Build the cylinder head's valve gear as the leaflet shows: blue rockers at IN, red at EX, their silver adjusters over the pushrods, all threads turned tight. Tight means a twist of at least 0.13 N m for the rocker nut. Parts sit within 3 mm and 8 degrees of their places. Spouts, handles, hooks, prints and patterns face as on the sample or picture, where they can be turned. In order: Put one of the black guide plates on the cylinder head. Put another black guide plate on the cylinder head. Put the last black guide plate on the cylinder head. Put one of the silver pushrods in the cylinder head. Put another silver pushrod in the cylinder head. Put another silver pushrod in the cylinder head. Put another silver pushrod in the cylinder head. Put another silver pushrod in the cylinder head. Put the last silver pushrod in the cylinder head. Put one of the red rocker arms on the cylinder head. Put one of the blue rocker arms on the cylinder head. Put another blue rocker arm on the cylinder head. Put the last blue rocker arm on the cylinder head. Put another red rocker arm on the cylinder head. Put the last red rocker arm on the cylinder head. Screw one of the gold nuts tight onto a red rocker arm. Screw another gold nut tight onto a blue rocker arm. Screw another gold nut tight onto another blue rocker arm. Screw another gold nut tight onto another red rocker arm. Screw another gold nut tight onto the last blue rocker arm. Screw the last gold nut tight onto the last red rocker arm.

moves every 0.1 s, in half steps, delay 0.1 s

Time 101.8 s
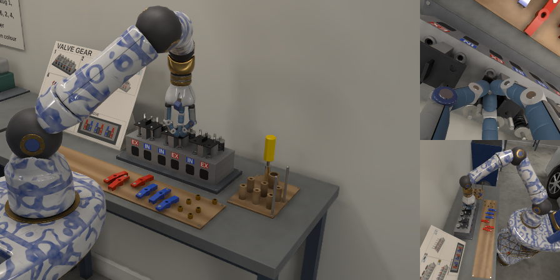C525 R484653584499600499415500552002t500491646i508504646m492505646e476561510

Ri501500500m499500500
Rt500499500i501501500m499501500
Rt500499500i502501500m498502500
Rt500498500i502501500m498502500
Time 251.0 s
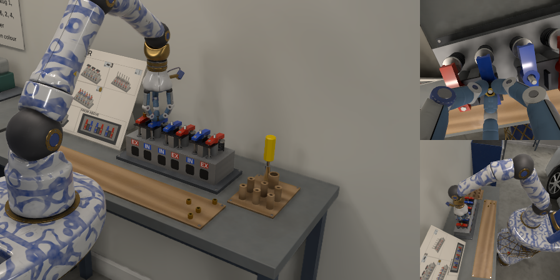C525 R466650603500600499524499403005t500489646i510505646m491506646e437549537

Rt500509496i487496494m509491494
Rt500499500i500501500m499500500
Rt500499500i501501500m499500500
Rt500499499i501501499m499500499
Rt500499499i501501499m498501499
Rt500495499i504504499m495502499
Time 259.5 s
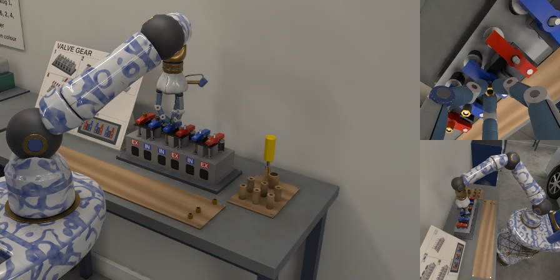C525 R477649596499600500463499407007t500489646i510506646m490505647e477567518

R500502500500532500500
R500502500498566500500
R500502500498590500500
R500502498498606500500
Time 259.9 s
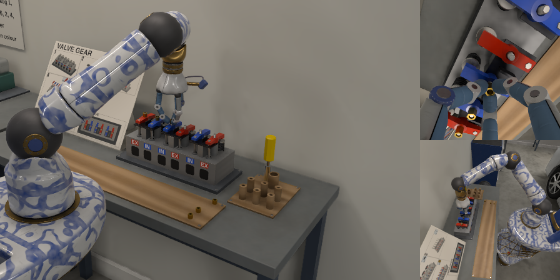C525 R477649596499600499435499424006t500489646i511505646m491506647e474563519

R500502498498614500500
R500500500498616500500e475478508
R500500498498616500500
R500502498500614500500
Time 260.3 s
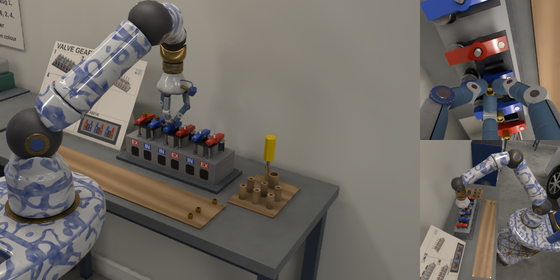C525 R477649596499600499400499501007t500488646i510505646m490505647e468558521

R500500500498616498500
R500500498498614500500
R500500500500614500500e475486510
R498500500498614500500
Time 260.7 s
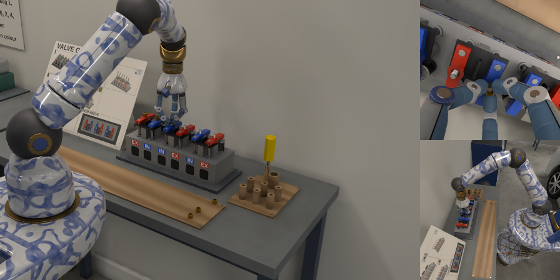C525 R477649596499600500437500578007t500489646i510505646m490506647e462554523

R500500500498616500500
R500500500500616500500
R500500498500616500500
R500500500500614500500
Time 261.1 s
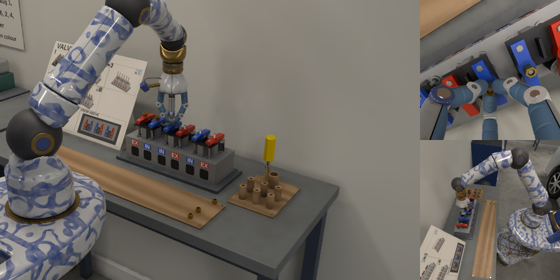C525 R478649596499600500521501598007t500489646i510505646m490506647e455551526

R498500500498612500500e479492511
R500500500498614500500i487494493
R500500500500614500500
R500500500500614498500
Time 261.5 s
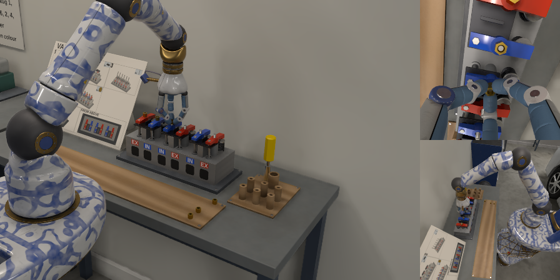C525 R478649596499600499588501547007t500489646i510506646m490506647e450549529

R500500500500614498500
R500500500500614500500
R500500500500614500500
R500500500500614500500
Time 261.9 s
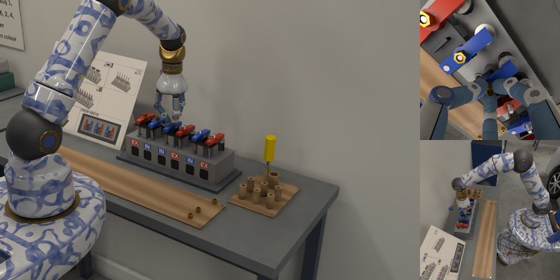C525 R478649596499600499592500461007t500489646i510506646m490506647e444548532

R500500500500614500500e481498511
R500500500500614500500
R500500500500614498500
R500498500498610498500
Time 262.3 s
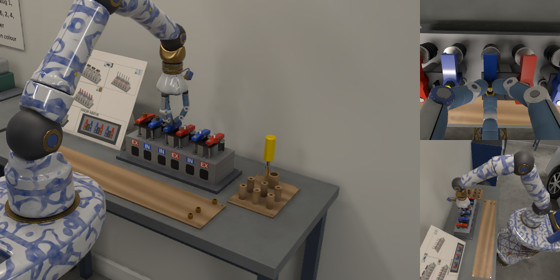C525 R478649596500600500529500404007t500489646i510506646m490506647e439548535

R500498500500598500500
R500500498500576500500
R500498498500544500500
R500498500500514500500
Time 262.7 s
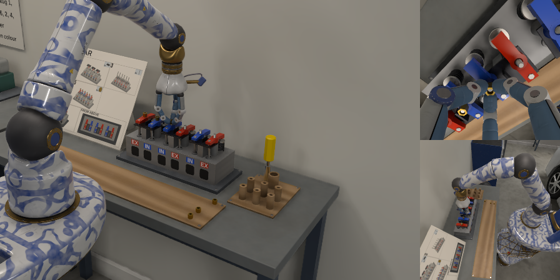C525 R478649596500600499464500407007t500488646i510506646m490506647e436548537

hold
hold
R500500498500498500500t500505497i493497497m507496496
R500500498500490500500t500499500i499500500m500499500
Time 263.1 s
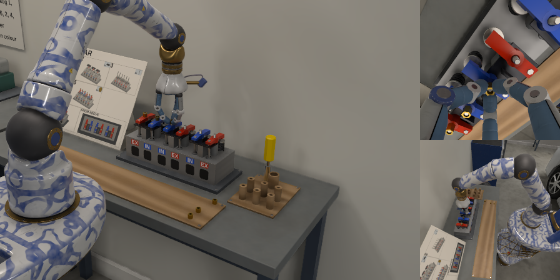C525 R478649596500600500462500408007t500488646i510506646m490506647e436548537

R500498500500466500500i501500500m499501500
R500500500500438500500t500499500i502501500m499501500e519500489
R500500500500412500500t500498500m499502500
R500500500500396500500t500497500i502501500m498502500
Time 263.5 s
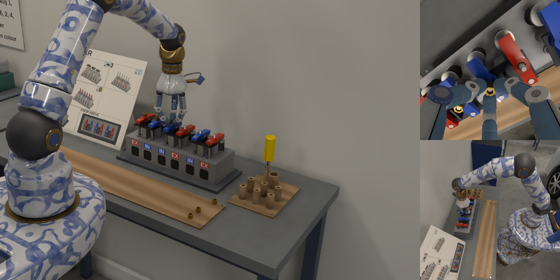C525 R478649596500600500505499400012t500486647i512507647m488506647e439548535

R500500500500392500500i502501499m498502499
R500500500500390500500i502501499
R500500500500390500500i501500500m498501500
R500500498500388500500
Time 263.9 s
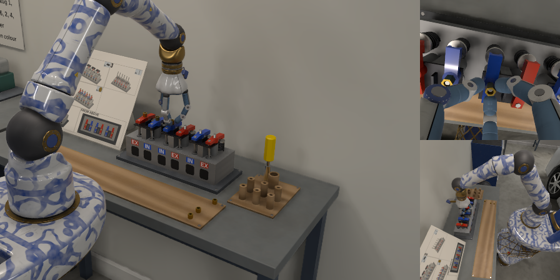C525 R478649596500600499578499438016t500484647i514508646m486508646e443548533

R500500498500390500500i500500501e527502484
R500498500500390500500
R502498500500388500500
R500500500500390500500
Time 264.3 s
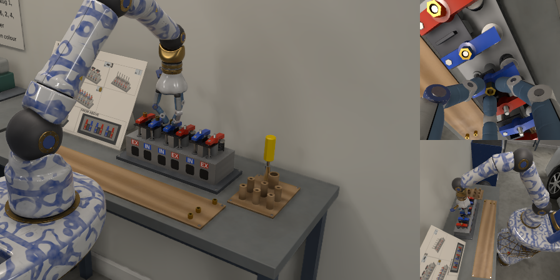C525 R478649596500600500598500519017t500484647i515508647m485509647e448548530

R500500500500390500500
R500500500498390502500
R500500500498388500500e531512488
R500500500500390500500
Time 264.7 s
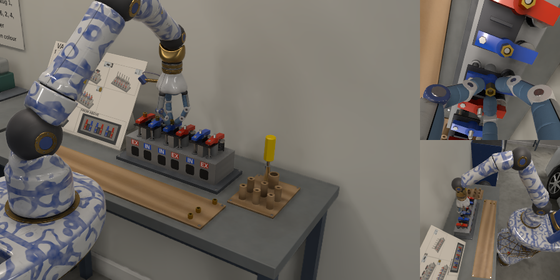C525 R477649596500600499551501586017t500484647i514508647m485509647e454550527

R500500498500388502500
R500500500500388500500
R500500502500390500500
R500500500500390500500
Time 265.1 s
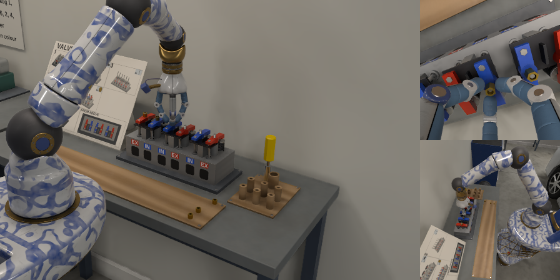C525 R477649596500600499468501595017t500484647i514508647m485509647e460553525

R500500500500390500500e531516486
R500500498500390500500
R500500500500390500500
R500500500500392500500
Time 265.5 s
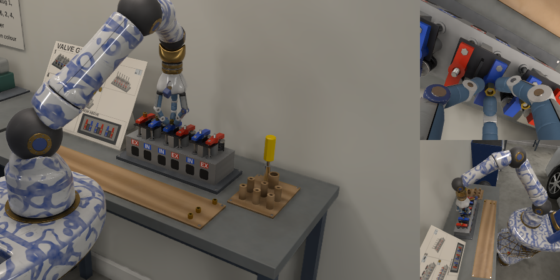C525 R477649596500600500408500539017t500484647i514508647m485509647e466556522

R500500500500406500500
R500500500500426500500
R500500500500458500500
R500500500500486500500
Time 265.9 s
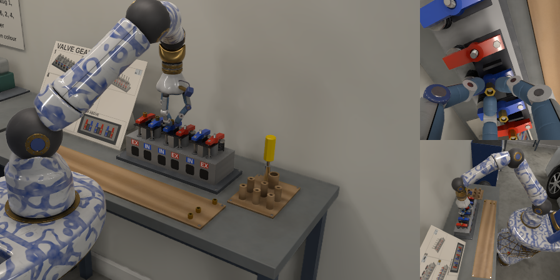C525 R477649596500600500401500484017t500484647i514508647m485509647e469559520

hold
hold
R500498500500502500500t500503500i497499500m503498500
R500498500500508500500t500505500i495497500m504497500
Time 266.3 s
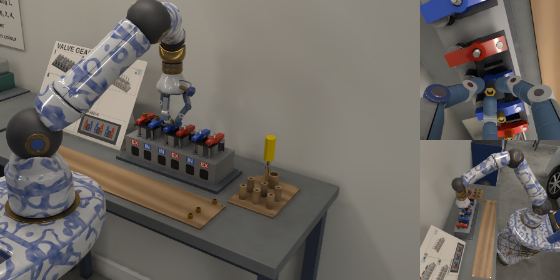C525 R477649596500600500401500483016t500484647i514508647m486508647e469559520

R500500500500534500500t500505500m505497500e496498502
R500500500500562500500t500505500i495497500m505497500
R500500500500586500500t500502499i497499499m502499499
R498500500500604500500t500505497i492496496m507496496
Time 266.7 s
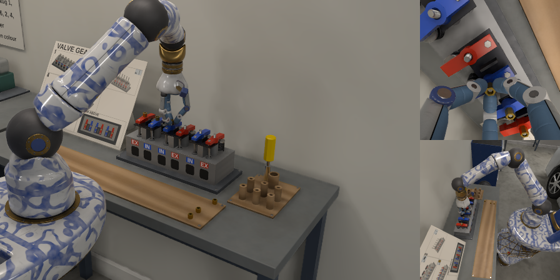C525 R477649596500600500403500526009t500488648i511506648m489507648e467557521

R500500500500610500500t500509494i487493491m511493492
R500500500500612500500t500512494i485492491m514492491
R500500500500612500500e477488510
R500498500500610500500
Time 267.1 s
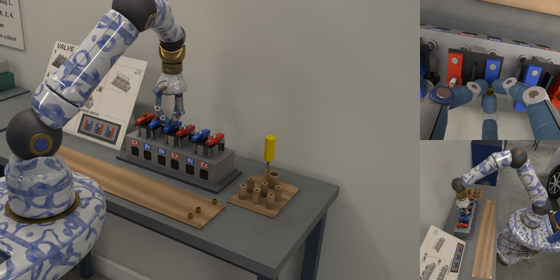C525 R477649596500600499457501590007t500488646i510505647m490506646e461553524

R500498500500610500500
R500498500500612500500
R500500500500612500500
R500498500500610500500
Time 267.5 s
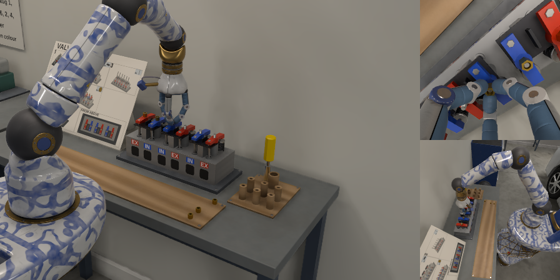C525 R477649596500600499540501592007t500489646i510506647m490506646e454551527

R500498500500610500500
R500500500500610500500e481494509
R500498500500612500500
R500498500500610500500
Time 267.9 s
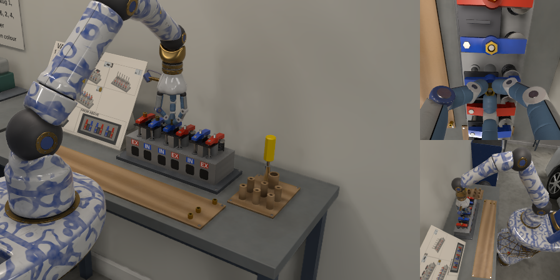C525 R478649596499600499595501530007t500489646i510506647m490506646e450549530

R500500500500610498500
R500500498500612498500
R500498498500612500500
R500498500500612500500
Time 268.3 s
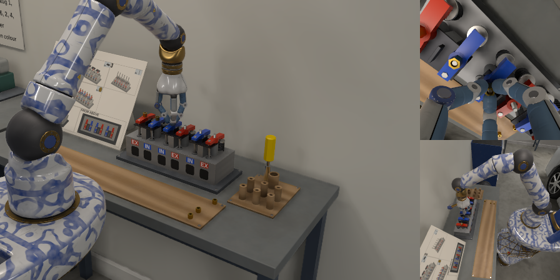C525 R478649596500600499585500448007t500489646i510506647m490506646e444548532

R500500500500612500500
R500500500500612500500e483498511
R500498500500612500500
R500498498500610500500
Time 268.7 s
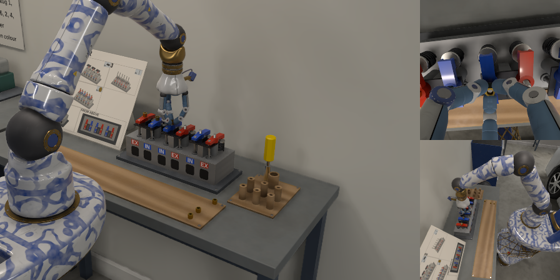C525 R478649596500600500517500401007t500489646i510506647m490506646e439548535

R500498498498596500500
R500500500498574500500
R500500500500542500500
hold
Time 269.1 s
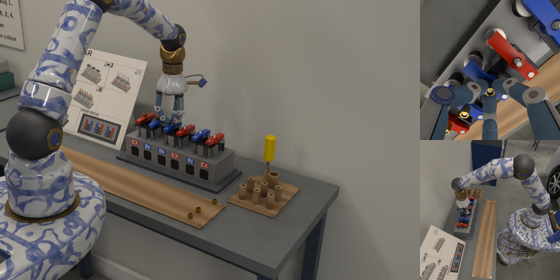C525 R478649596500600499461499408007t500489646i510506647m490506646e436548537

hold
Rt500508496i490493494m510494495
R500498500500490500500t500503499i496498498m503498498
R500498500500464500500t500499500i501500500m499500500
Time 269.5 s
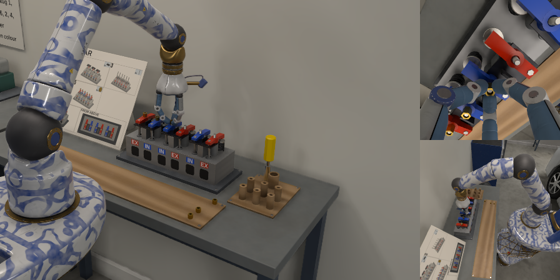C525 R478649596500600499464499407007t500488647i510506647m489506647e436548537

R500500500500436500500t500499500i501501500m499501500
R500500498500412500500t500498500i502500500m499501500
R498500500500398500500t500498500i502501500m499502500e523498484
R500498500500390500500t500497499i503501499m498502499
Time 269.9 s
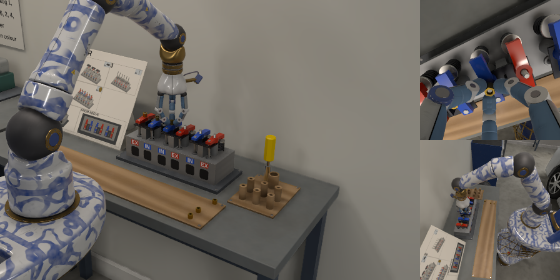C525 R478649596500600499525499403013t500485647i512508647m487507647e440548535

R500498500500386500500
R500500500500386500500i502501500m499501500
R500500498500388500500t500499500
R500500498500390502500
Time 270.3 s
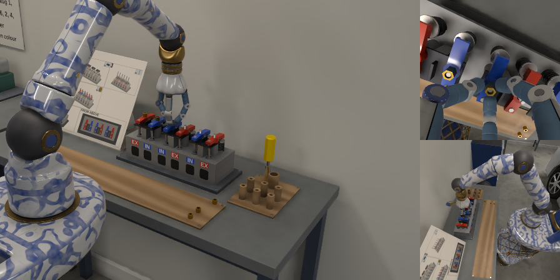C525 R478649596501600499590499457017t500483646i514509647m486508646e444548532

R500500500500388502500
R502500500500386500500e529506484
R500500500500388500500
R500500500500388502500
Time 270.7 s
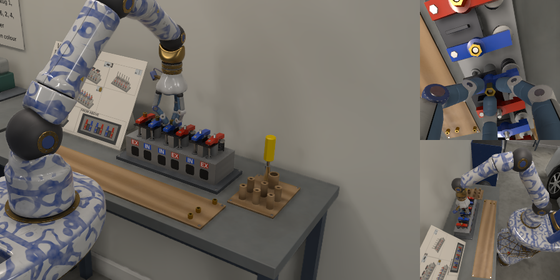C525 R478649596500600499591500541017t500483646i515509647m486508646e450549529

R500500500500388502500
R500498500500388500500
R500498500500388500500
R500500500500388500500e531512486
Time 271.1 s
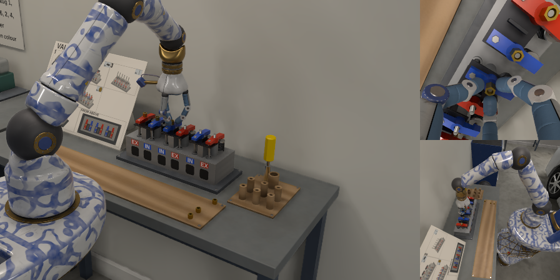C525 R477649596500600499528501596017t500483646i515509647m486508646e455551527

R500502500500390500500
R500500500500388500500
R498500500500388500500
R500500500500390500500
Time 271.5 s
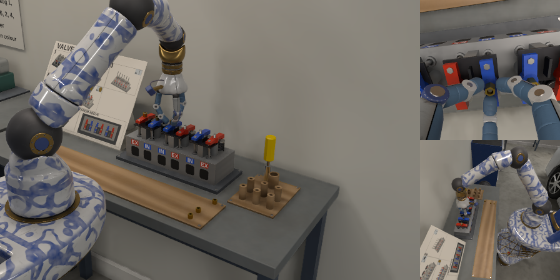C525 R477649596500600500445500583017t500483646i515509647m486508646e461553524

R500500498498390502500e531520488
R500500500500386500500
R500500500500390500500
R500500500500404500500
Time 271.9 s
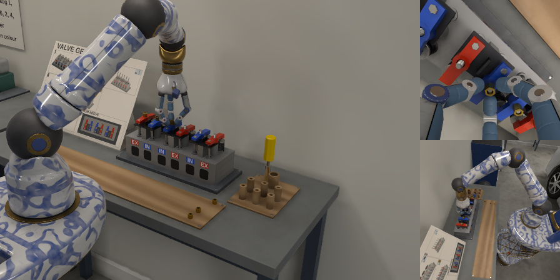C525 R477649596500600499401500513017t500483646i515509647m486508646e468557521

R500500500500426500500
R500500500500458500500
R500498500500486500500
hold
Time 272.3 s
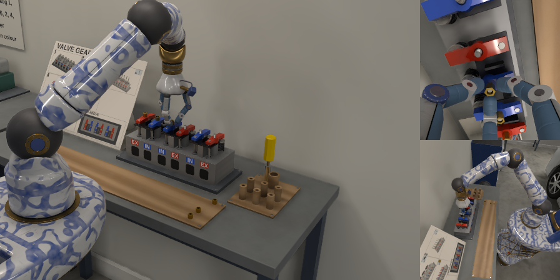C525 R477649596500600499403500477017t500483646i515509647m486508646e470559520

hold
R500500500500502500500t500502500i497498499m502499500
R500500500500508500500t500504500i495497499m504498500e504504498
R500500500500532500500i495497500
R500500498500562500500t500504500m504497500
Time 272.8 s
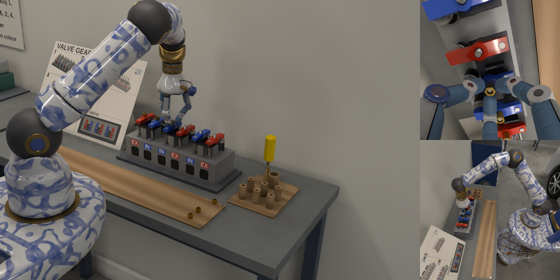C525 R477649596500600499401500483012t500486646i512507646m488507647e470559520

R498500500500588500500t500504500i501500500m500499500
R500500500500606500500t500502499i497498498m503497498
R500500500500612500500t500506497i491496495m509495495
R500500500500614500500t500509495i486493492m514492492
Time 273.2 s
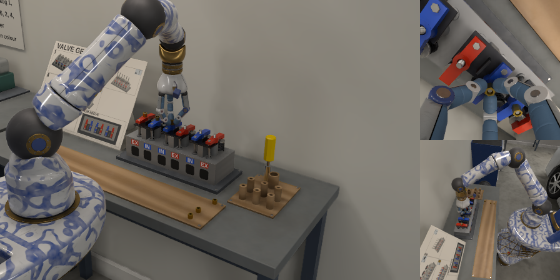C525 R477649596500600499414500551010t500487647i511506647m489507647e464555523

R500500500500612500500t500510495i486493492m514492492e477486510
R500498500500612500500
R500498500500612500500
R500498500500612500500
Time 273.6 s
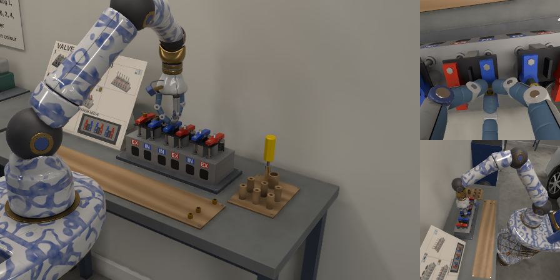C525 R477649596500600499483501599007t500488646i510506646m490506646e458552525

R500498500500612500500
R500498500500612500500
R500498500500614500500e477494510
R500500498500614500500
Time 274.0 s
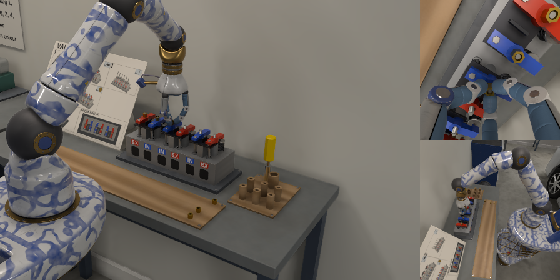C525 R477649596500600499564501577007t500488646i510506646m490506646e452550528

R500498498500612500500
R500498500500610500500
R500500500500614500500
R500500498500614500500
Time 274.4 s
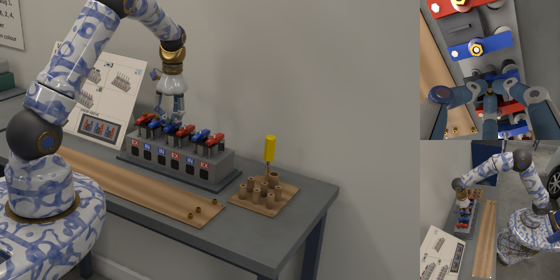C525 R478649596500600500600500500007t500488646i510506646m490506646e447549531

R500498498498612500500
R500498500498610500500e481498511
R500500500500610498500
R500500498500612498500
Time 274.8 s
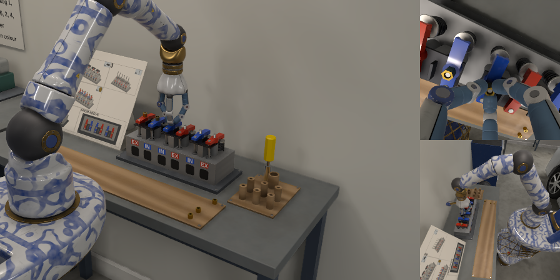C525 R478649596500600499565500424007t500488646i510506646m490506646e442548534

R500498500500612500500
R500498500500610500500
R500498500500596500500
R500500500500576500500
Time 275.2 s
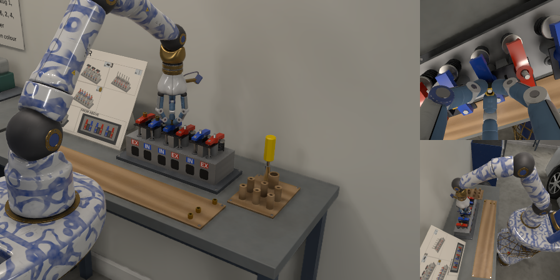C525 R478649596500600499487499401007t500488646i510506646m490506646e437548537

R500500500500542498500
R500498500500514498500
hold
hold
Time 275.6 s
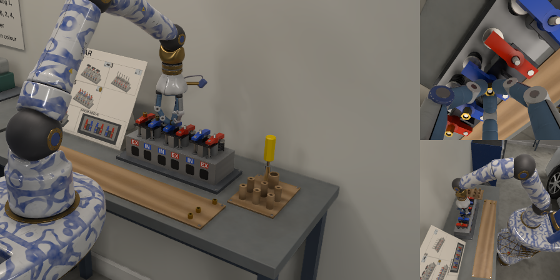C525 R478649596500600500460500408007t500488646i510506646m490506646e435548538

R500498500500498500500t500505498i494496497m507497497
R500498500500490500500t500501500i499500500m501500500
R500500500500464500500t500499500i501500500m499500500
R500500500500436500500t500498500i501501500m499501500
